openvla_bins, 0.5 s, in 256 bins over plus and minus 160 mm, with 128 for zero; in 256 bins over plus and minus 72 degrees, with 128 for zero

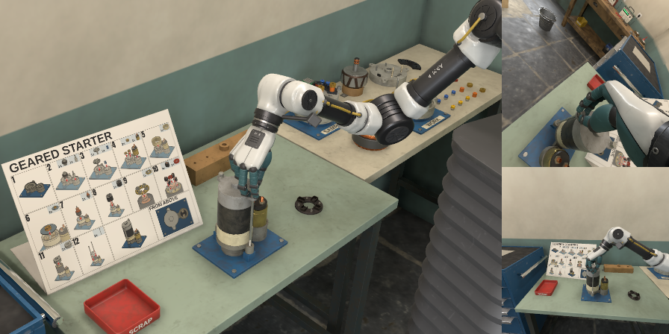R 6 51 1549, -6 83 55, -52 45 -73, 1, tips 13 40 124, 25 54 126, 7 57 126, -10 41 56, -22 41 51. Base. Camera 1107, 5 -83 -56

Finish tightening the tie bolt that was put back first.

129 129 126 123 208 182 1 128 128 128 128 128 128 128 128 128 128 129 128 128 128 128 128 128 128
